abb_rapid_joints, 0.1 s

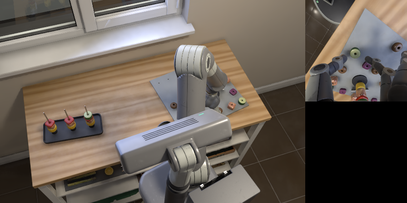R joints 21 31 -29 126 27 35 -114, 360 -307 913, 4 2 -100, 90 43 5, 52, tips 0 -39 176, 30 124 157, 0 37 178, -30 125 157. Torso joints 815. Base. Camera -228 314 2266, 48 -26 -84, -48 -88 0
MoveAbsJ [21.3,31.4,-29.3,125.8,27.3,35.4,-114.0], vmax, fine, tool0;
g_MoveTo 52.3;
Set_thumb [0.0,-38.7,175.8];
Set_index [30.3,124.4,157.0];
Set_middle [0.0,36.8,178.2];
Set_ring [-30.3,124.6,157.0];
Set_torso [815.2];
Set_base [0.0,0.0,0.0];

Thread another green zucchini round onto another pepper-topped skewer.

MoveAbsJ [24.4,34.5,-25.8,125.5,31.5,31.7,-115.9], vmax, fine, tool0;
g_MoveTo 46.8;
Set_thumb [0.0,-34.7,175.8];
Set_index [30.3,124.5,156.9];
Set_middle [0.0,32.8,178.2];
Set_ring [-30.3,124.2,157.2];
Set_base [0.0,0.1,0.0];
